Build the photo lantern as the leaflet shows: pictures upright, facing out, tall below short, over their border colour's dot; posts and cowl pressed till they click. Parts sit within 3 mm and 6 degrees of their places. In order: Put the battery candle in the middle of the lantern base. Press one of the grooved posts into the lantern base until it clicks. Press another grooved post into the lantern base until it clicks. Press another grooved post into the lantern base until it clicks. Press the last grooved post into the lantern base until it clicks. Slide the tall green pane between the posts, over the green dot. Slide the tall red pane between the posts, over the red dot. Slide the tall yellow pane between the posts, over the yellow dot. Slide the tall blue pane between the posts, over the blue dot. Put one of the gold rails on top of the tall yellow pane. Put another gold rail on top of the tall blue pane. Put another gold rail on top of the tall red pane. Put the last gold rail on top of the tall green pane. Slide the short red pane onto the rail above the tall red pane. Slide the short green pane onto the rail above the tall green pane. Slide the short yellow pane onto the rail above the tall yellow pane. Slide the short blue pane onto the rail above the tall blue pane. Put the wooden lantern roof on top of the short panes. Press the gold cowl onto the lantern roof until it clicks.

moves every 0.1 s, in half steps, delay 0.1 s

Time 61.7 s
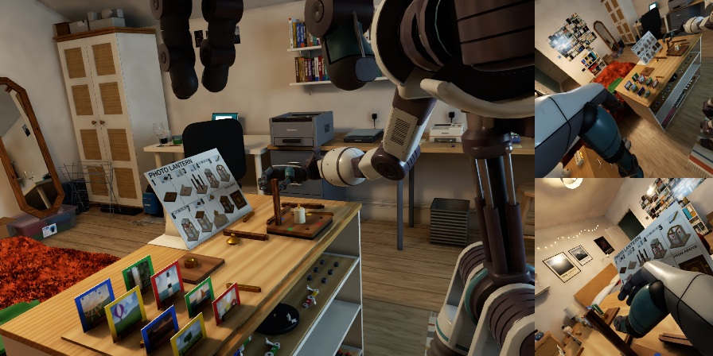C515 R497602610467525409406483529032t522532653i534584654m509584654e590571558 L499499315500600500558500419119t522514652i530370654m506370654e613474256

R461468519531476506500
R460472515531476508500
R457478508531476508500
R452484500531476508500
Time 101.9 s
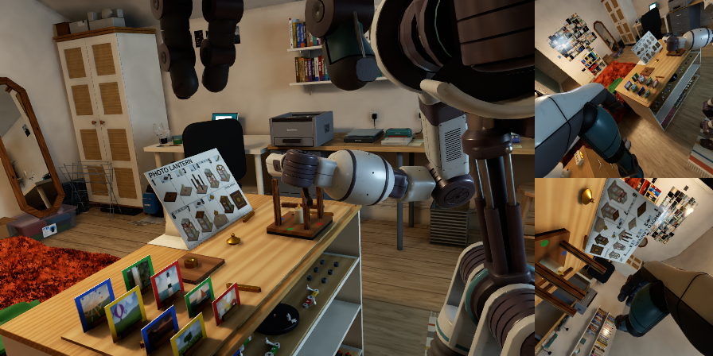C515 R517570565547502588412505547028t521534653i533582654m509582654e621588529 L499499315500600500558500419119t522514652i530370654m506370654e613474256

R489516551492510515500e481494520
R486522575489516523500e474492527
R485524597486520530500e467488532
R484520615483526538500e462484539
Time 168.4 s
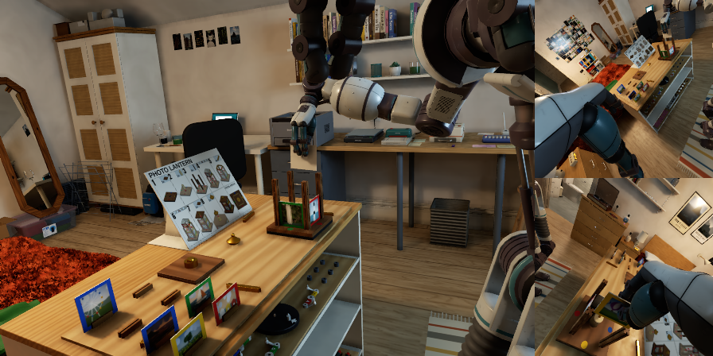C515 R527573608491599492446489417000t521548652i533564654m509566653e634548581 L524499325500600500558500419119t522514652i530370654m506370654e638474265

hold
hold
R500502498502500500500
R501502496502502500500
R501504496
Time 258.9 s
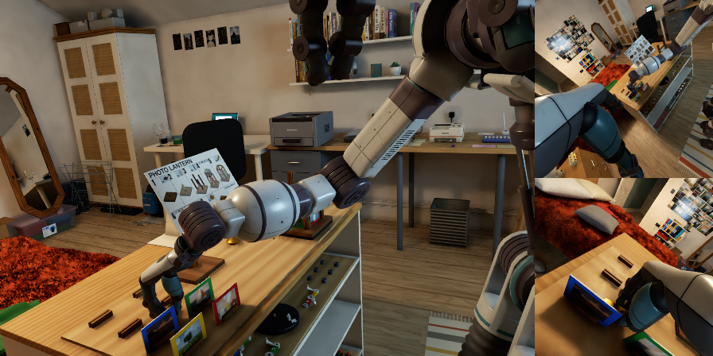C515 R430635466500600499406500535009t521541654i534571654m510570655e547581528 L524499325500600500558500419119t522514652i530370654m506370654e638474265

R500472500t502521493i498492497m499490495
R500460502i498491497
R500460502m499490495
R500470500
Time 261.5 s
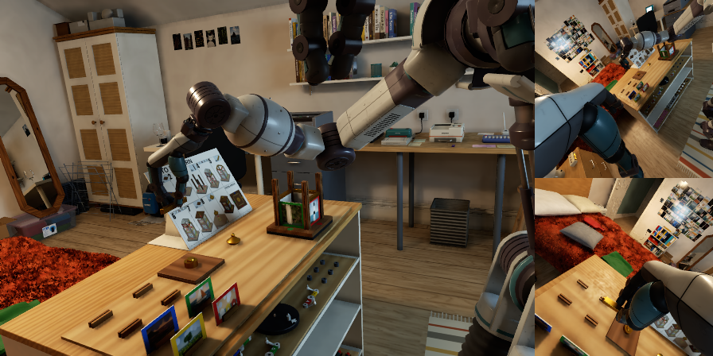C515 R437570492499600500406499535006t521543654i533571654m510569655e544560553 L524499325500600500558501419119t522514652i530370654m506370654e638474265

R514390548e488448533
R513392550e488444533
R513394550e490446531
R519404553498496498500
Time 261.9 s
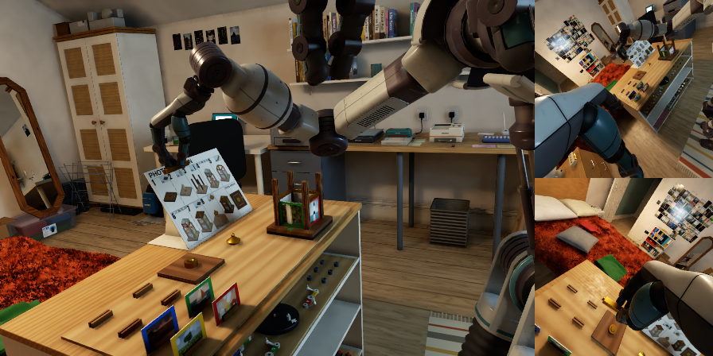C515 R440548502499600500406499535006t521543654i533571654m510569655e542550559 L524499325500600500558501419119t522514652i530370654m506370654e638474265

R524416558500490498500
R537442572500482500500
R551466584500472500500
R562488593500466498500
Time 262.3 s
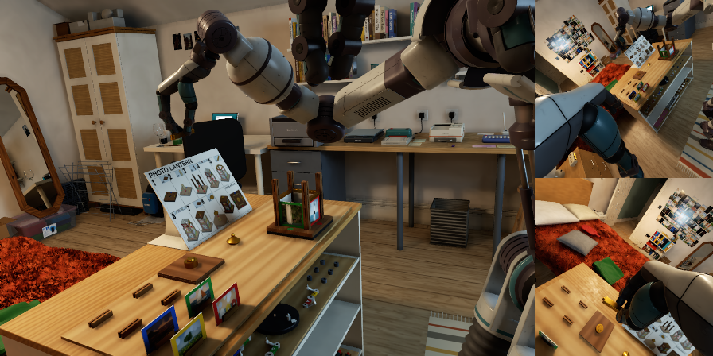C515 R445531514499600500404499528006t521543654i533571654m510569655e545541567 L524499324500600501558501419119t522514652i530370654m506370654e638474265

R567494598502462498500
R569502600502460498500
R569502598500460498500
R567502598500460498500
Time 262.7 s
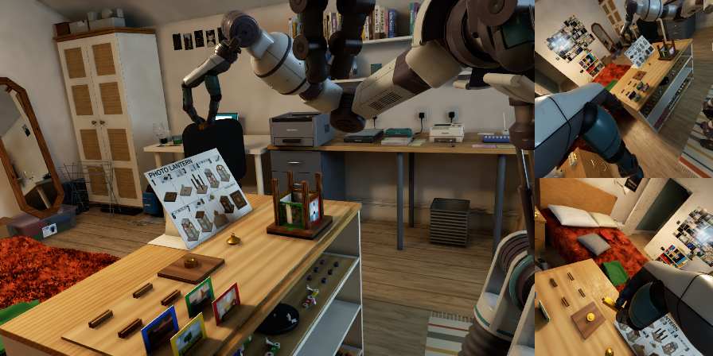C515 R458530533500600502400500503006t521543654i533571654m510569655e567537581 L524499325500600501558501419119t522514652i530370654m506370654e638474265

R568504596500460498500
R566514592500460498500
R566528582500460498500
R560546565500464498500e603452526
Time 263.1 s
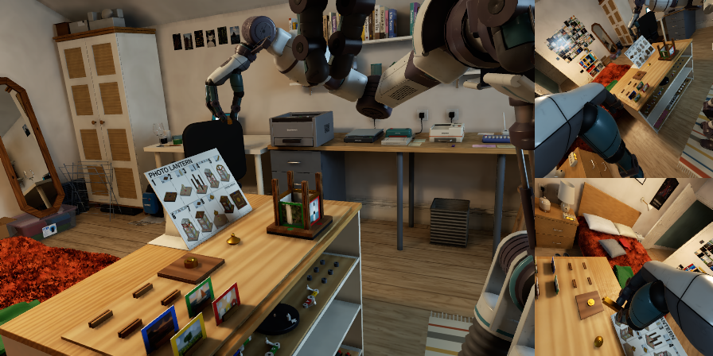C515 R472531552500600503403501475006t521543654i533571654m510569655e591529591 L524499325500600501558501419119t522514652i530370654m506370654e638474265

R554558550500468498500t500519494i499493497m498488494e590456518
R551564541503470496500e568490505
R549566537502468498500e546542486
R552574535500468498500e539562479
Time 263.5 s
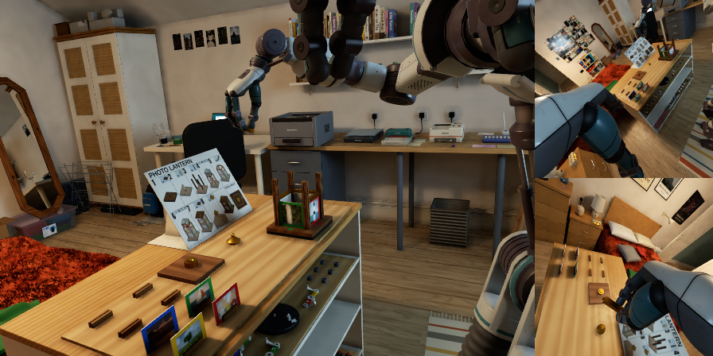C515 R483541563500600504412502453006t521543654i533571654m509569655e609523594 L524499325499600501558501419119t522514652i530370654m506370654e638474265

R557580542501466496500
R563588545503464496500
R565588545503460496500
R565590545503460496500
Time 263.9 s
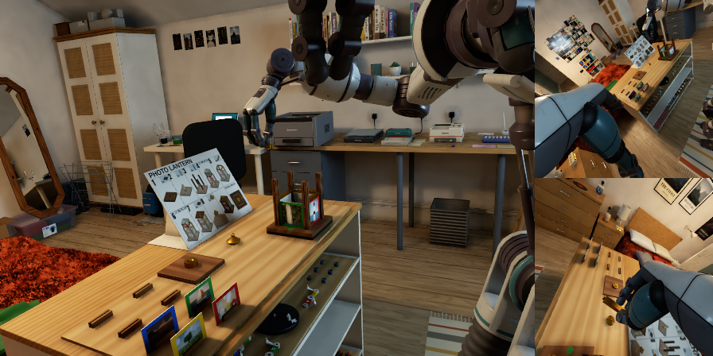C515 R494556572499600505426503433006t521543654i533571654m509569655e618534590 L524499325500600501558501419119t522514652i530370654m506370654e638474265

R563588545503460496500
R561586543503464496500
R548578535503470496500
R535566525503480496500
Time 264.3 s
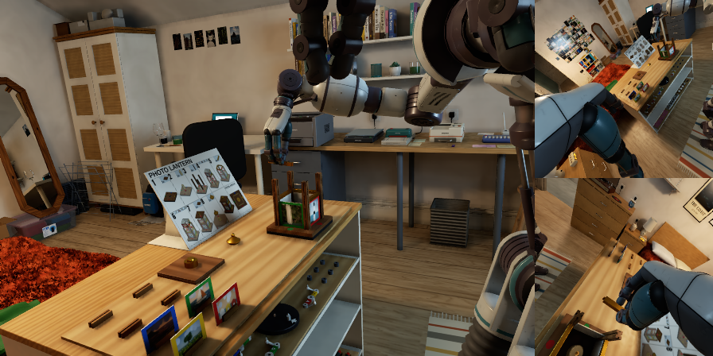C515 R507574581498600506447504415006t521543654i533571654m509569655e626541586 L524499325500600501558501419119t522514652i530370654m506370654e638474265

R518546513503488496500
R508530503
hold
hold
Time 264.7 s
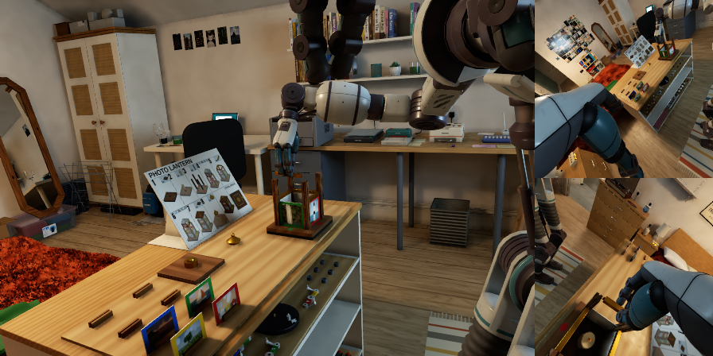C515 R512584584498600507456505410006t521543654i533571654m509569654e628543585 L524499325500600500558501419119t522514652i530370654m506370654e638474265

R500500500t499519494
hold
hold
R500502498498500502500
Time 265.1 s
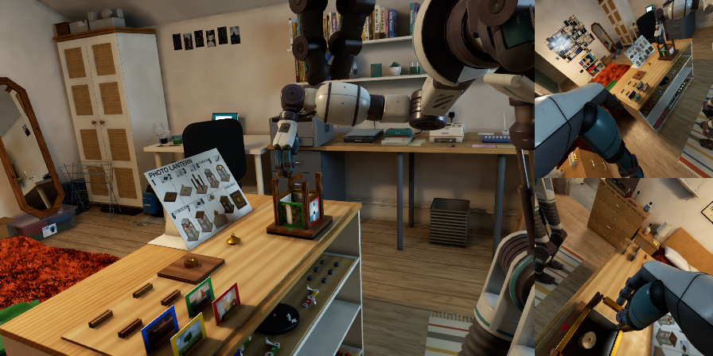C515 R512585584499600507456506411006t521543654i533571654m509569655e628543585 L524499325500600500558500419119t522514652i530370654m506370654e638474265

R501502496497500504500
R501504496
R501504496
R500506498
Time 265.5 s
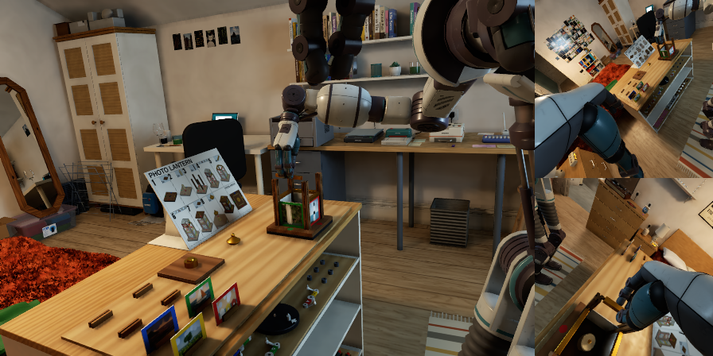C515 R512585583497600506455504411006t521543654i533571654m509569654e628544584 L524499325500600500558500419119t522514652i530370654m506370654e638474265

R500508498
R502510498
R502508498
R502506498498500500500
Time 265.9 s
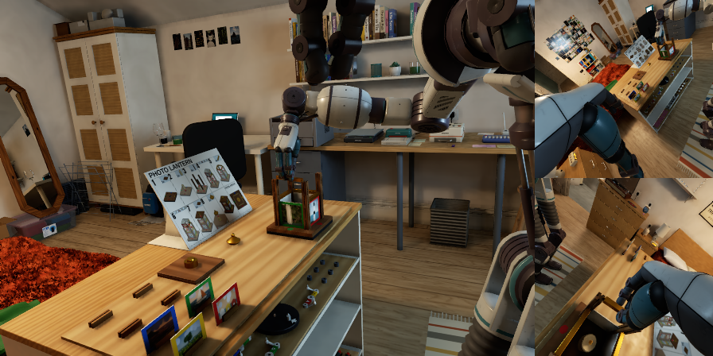C515 R512587583497600506456504411006t521543654i533571654m509569654e629545584 L524499325500600500558500419119t522514652i530370654m506370654e638474265

R500506500
R498510502497500496500
R496510503495500491500
hold
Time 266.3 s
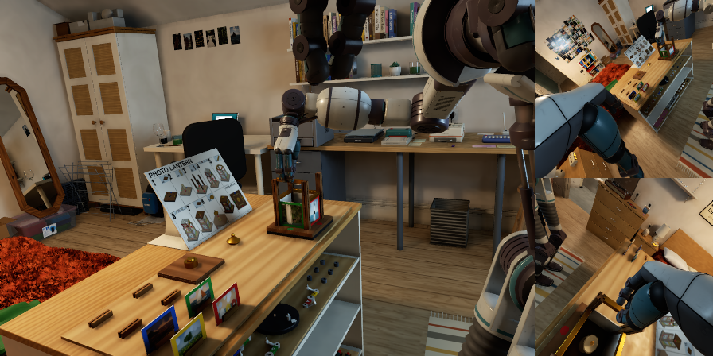C515 R512589583499600504456503410006t521543654i533571654m509569655e628546584 L524499325500600500558500419119t522514652i530370654m506370654e638474265

R498502502
hold
hold
hold
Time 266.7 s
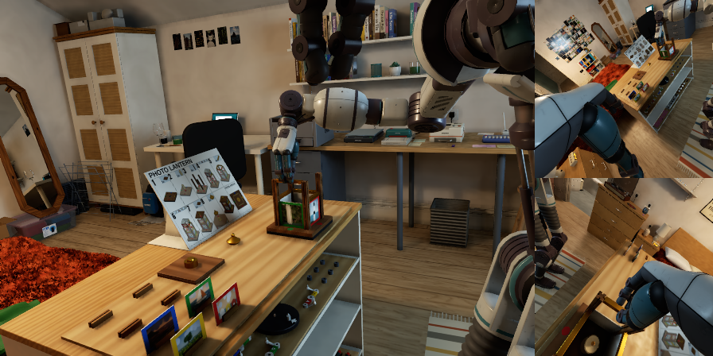C515 R512589583501600503456503410006t521543654i533571654m509569654e626545584 L524499325500600500558500419119t522514652i530370654m506370654e638474265

R500506500
R500516500500500498500
R500532498
R500546498500502498500
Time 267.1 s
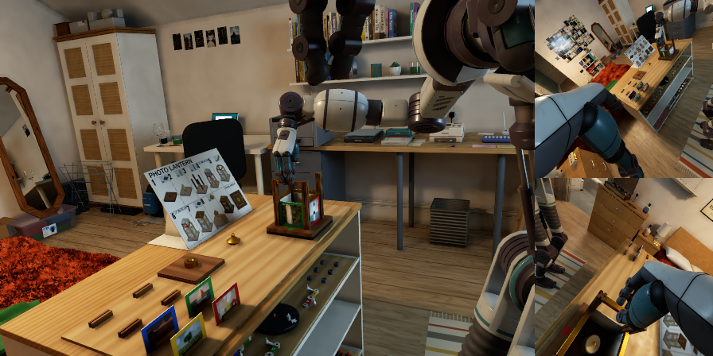C515 R512591583502600503456504410006t521543654i533571654m509569654e626545584 L524499325500600500558500419119t522514652i530370654m506370654e638474265

R500558500i500494499m499488494
R500560500
R500550500
R500534500
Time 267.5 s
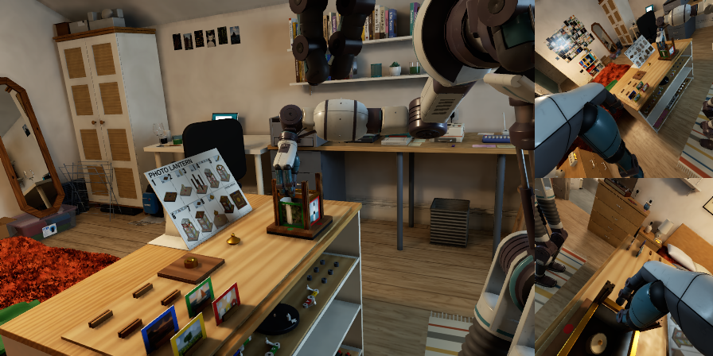C515 R512603583503600503455504411006t521543654i534571655m508569654e626549582 L524499325500600500558500419119t522514652i530370654m506370654e638474265

R500518500
R500510500
R500506500
hold
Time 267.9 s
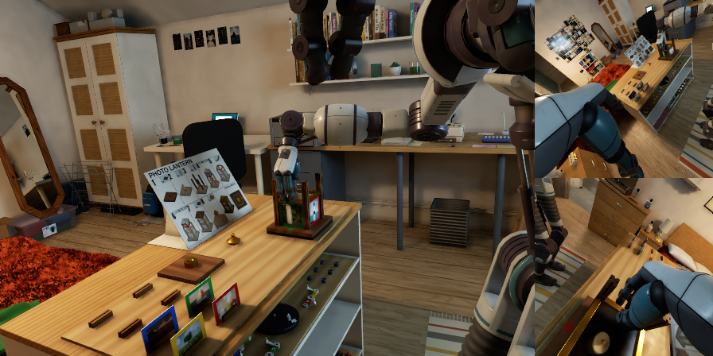C515 R512606583502600503455504411006t521543654i534571655m508569654e626551581 L524499325500600500558501419119t522514652i530370654m506370654e638474265

hold
R500502500t499514495i499495498m500491495
R500500500t500505499i500498500m500497499
Rt500499500i500501500m500501500
hold
Ri500501500m500501500
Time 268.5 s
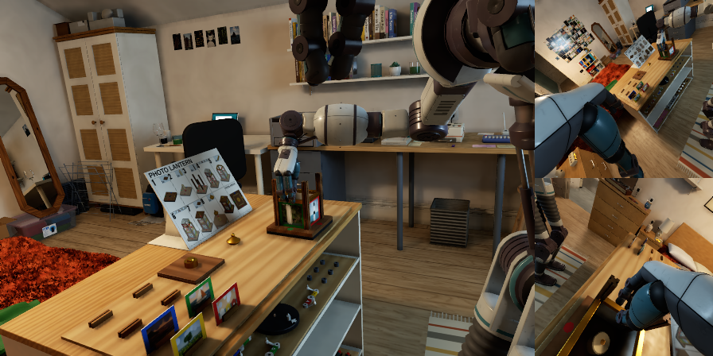C515 R512606583502600503455504411009t521541654i534571655m509570655e626551581 L524499325500600500558500419119t522514652i530370654m506370654e638474265

Rt500500499i500501500m500501500
Rt500498500i500503500m499503500
R500498500t500494500i500507500m500508500
R500486500t500494500i500507500m500508500
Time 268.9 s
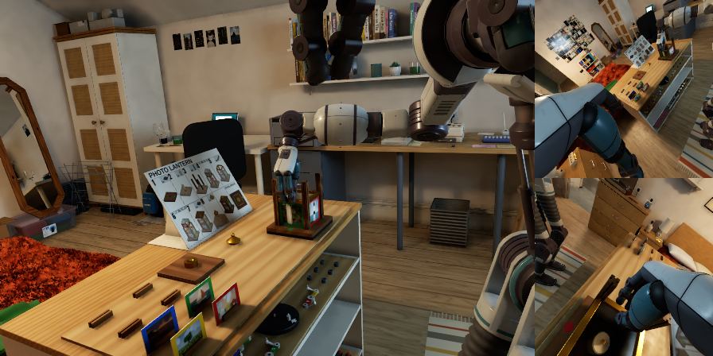C515 R512606583502600503455504411012t521540654i534573655m508572655e626551581 L524499325500600500558500419119t522514652i530370654m506370654e638474265

R500470500t500497500i500504500m501505500
R500446500t501500500
R500426500
R500412498
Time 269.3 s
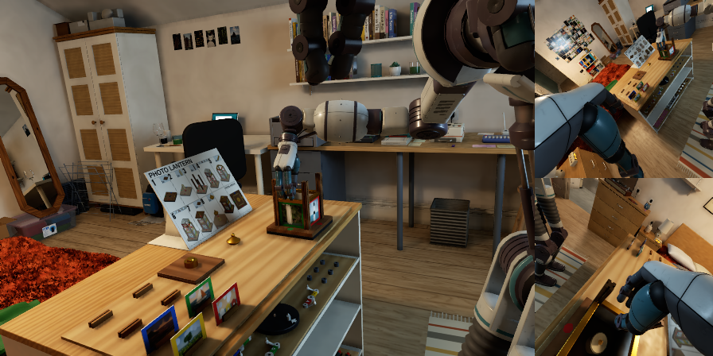C515 R512601583502600503455504411023t521535654i534580655m509579655e626549582 L524499325500600500558500419119t522514652i530370654m506370654e638474265

R499414494500502500500
R491434475500510500500
R482460455500518500500t500501500
R471490430500528500500
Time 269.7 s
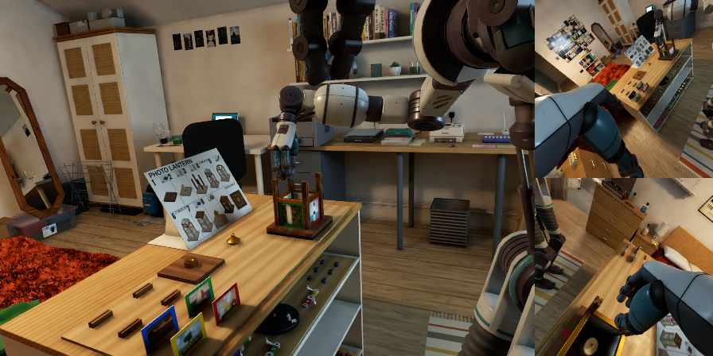C515 R511584581502600504453504412023t521536654i534580655m509579655e626543585 L524499325500600500558500419119t522514652i530370654m506370654e638474265

R463510412498536502500
R459524400498540502500
R459526398499540504500
R459526398499540504500
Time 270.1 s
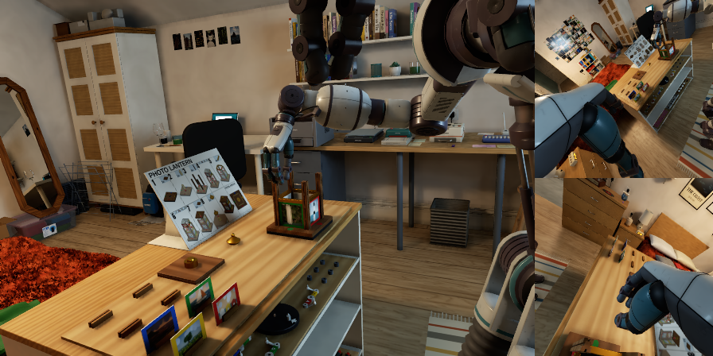C515 R505585565503600503434504425022t522537654i534580655m509579655e627548582 L524499325500600500558500419119t522514652i530370654m506370654e638474265

R459526398499540504500
R458528395499542504500
R458526395499542504500e471568458
R458528395499542504500e465578449
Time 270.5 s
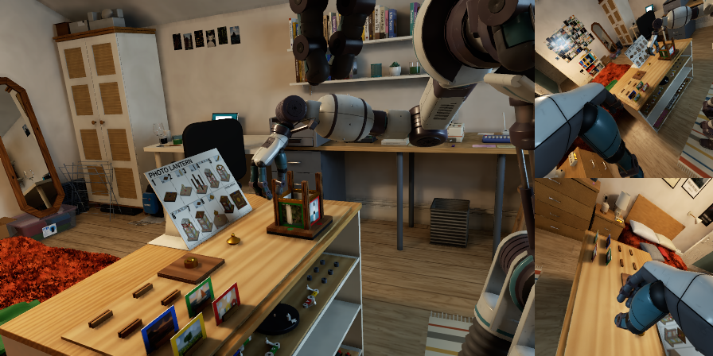C515 R496590544503600502415504447022t522537654i534580655m509579655e623556578 L524499325500600500558500419119t522514652i530370654m506370654e638474265

R458528395499540504500e458584438
R457528397499540504500e451586429
R457528397499540504500e445590416
R459530398500542502500
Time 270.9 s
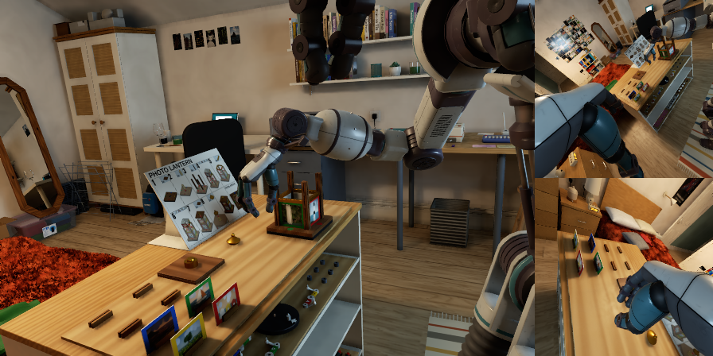C515 R488595523502600500404502473022t522537654i534580655m509579655e614572566 L524499325500600500558500419119t522514652i530370654m506370654e638474265

R458526395500542502500
R458524395501542504500
R458528395502540502500
R458528395502540502500
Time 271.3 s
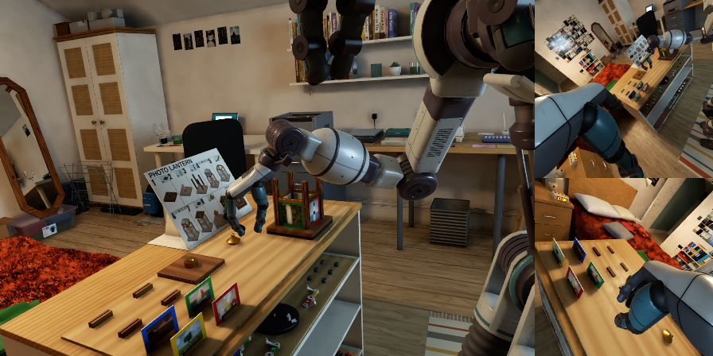C515 R480600503501600499400501502022t522537654i534580655m509579655e602589547 L524499325500600500558500419119t522514652i530370654m506370654e638474265

R458528395502542502500
R460528396502542502500
R461530400502538500500
R467536415502532500500
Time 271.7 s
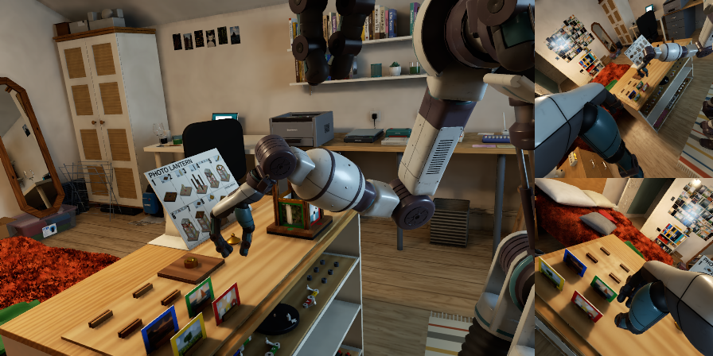C515 R471606482500600498405500531022t522537654i534580655m509579655e589601522 L524499325500600500558500419119t522514652i530370654m506370654e638474265

R474542436502524500500
R487542464502514502500
R496532483
R501520496
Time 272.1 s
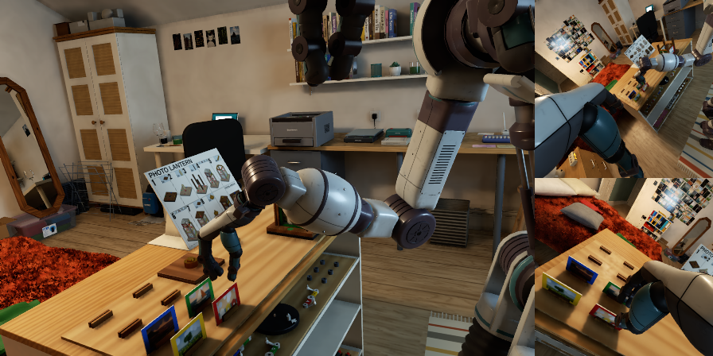C515 R466613469499600499412500547022t522537654i534580655m509579655e584605506 L524499324500600500558500419119t522514652i530370654m506370654e638474265

R500506500500500500500
hold
hold
hold
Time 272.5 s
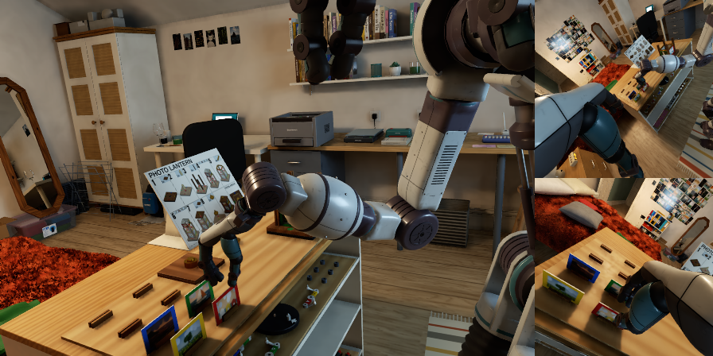C515 R466615469499600499412500548022t522537654i534580655m509579655e585605505 L524499325500600500558500419119t522514652i530370654m506370654e638474265

R500508500
R500518500
R500534500
R498546502e513502506
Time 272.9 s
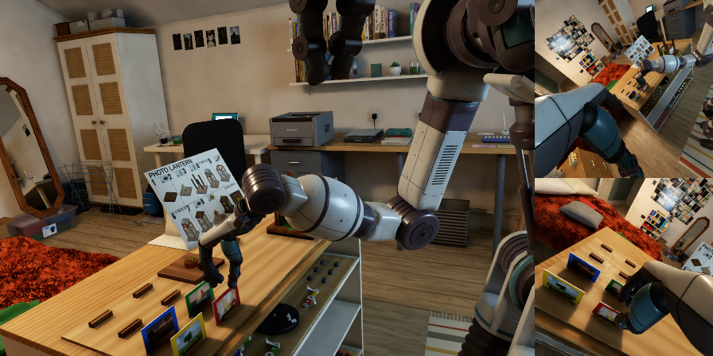C515 R466617468499600499412500548022t522537654i534580655m509579655e585605505 L524499325500600500558500419119t522514652i530370654m506370654e638474265

R500554502e517502506
R500554500e518502502
R502540500e514502500
R502526500e508502499
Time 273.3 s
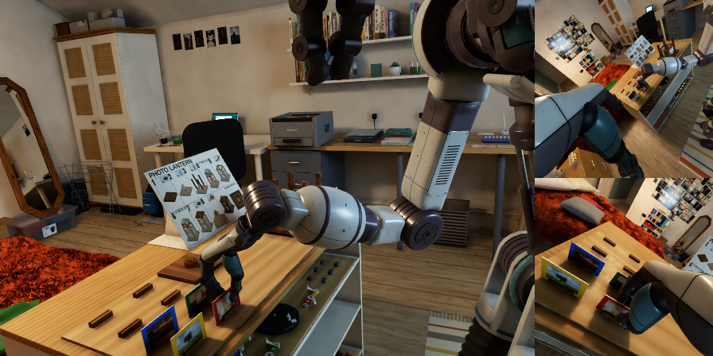C515 R465627469499600499412500548022t522537654i534580655m509579655e589606506 L524499325500600500558500419119t522514652i530370654m506370654e638474265

Re504500501
hold
hold
hold
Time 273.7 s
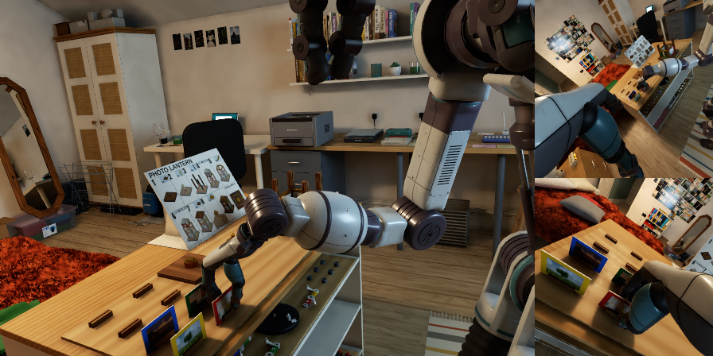C515 R465630469499600499412500548022t522537654i534580655m509579655e590606506 L524499325500600500558501419119t522514652i530370654m506370654e638474265

hold
R500500500
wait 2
Rt500506500i500495500m500496500
Rt500507500i500494500m500495500
Rt500507500i499494500m500494500
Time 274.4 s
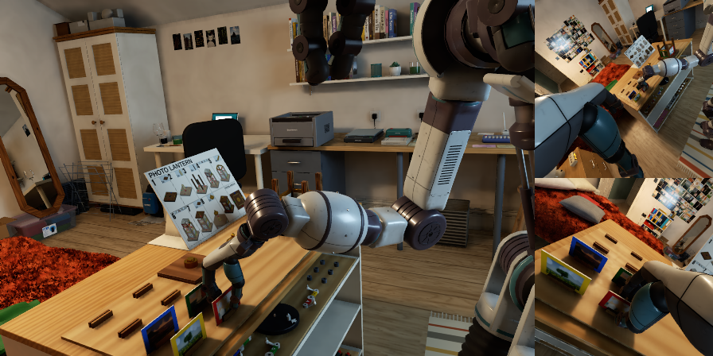C515 R465630469499600499412500548017t522540654i534577655m509577655e590606506 L524499325500600500558500419119t522514652i530370654m506370654e638474265

Rt500507500i499493500m500494500
Rt500506500i500494500m500494500
Rt500507499i500493499m500494499
R500498500i500494499m500494499
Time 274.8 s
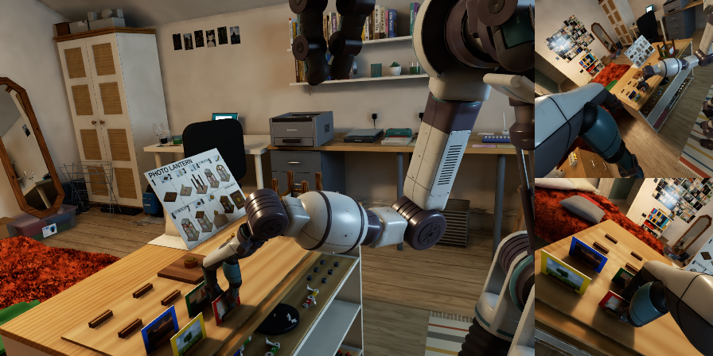C515 R465630469499600499412500548001t522548654i534569655m509569655e590606506 L524499325500600500558500419119t522514652i530370654m506370654e638474265

R500494500t500507498i499496499m500498499
R500484500t501516494i498493497m499495497
R500472500t502524490i497490495m499491495
R500466500t503524490i498489495m499490495
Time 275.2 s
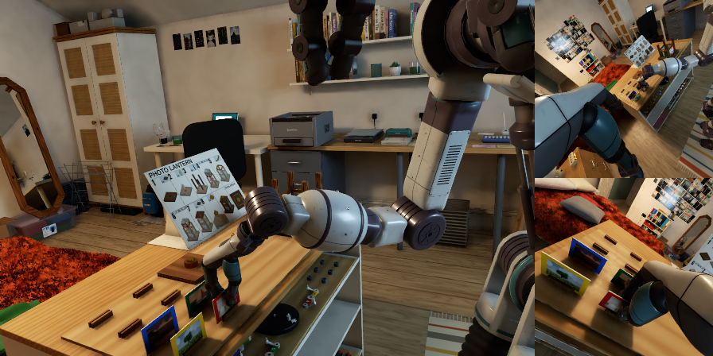C515 R466628469499600499412500548000t521550653i533567655m509568654e590606506 L524499325500600500558500419119t522514652i530370654m506370654e638474265

R500470500
R500480500i498488496
hold
hold
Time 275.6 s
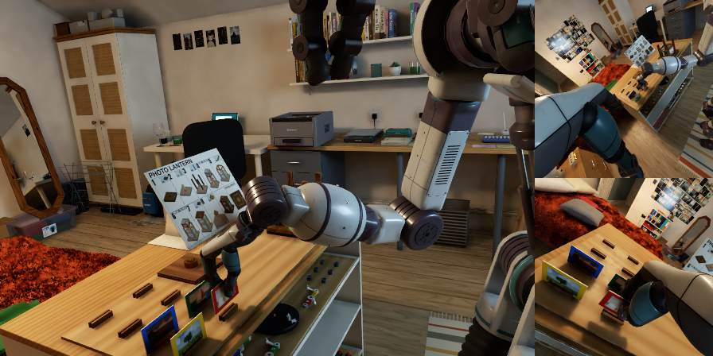C515 R466623469499600499412499548000t522550653i534567655m509568654e588606506 L524499325500600500558500419119t522514652i530370654m506370654e638474265

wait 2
R502498502
R503494508
R506488519502502500500
R511474540
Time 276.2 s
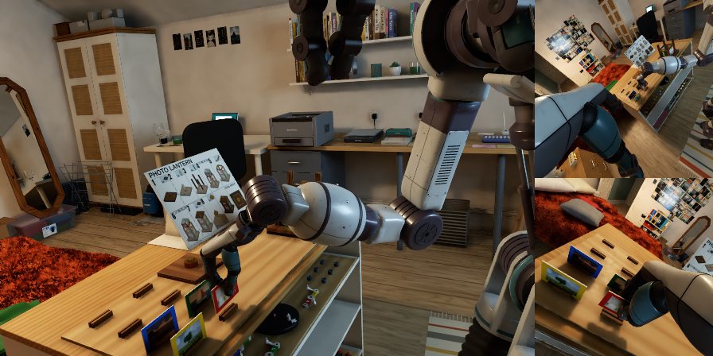C515 R466622469499600499412500548000t522550653i534567655m509568654e588606506 L524499325500600500558500419119t522514652i530370654m506370654e638474265

R518460559e512490544
R525448580e516486559
R530442591502502500500e520484563
R532438595e520482563
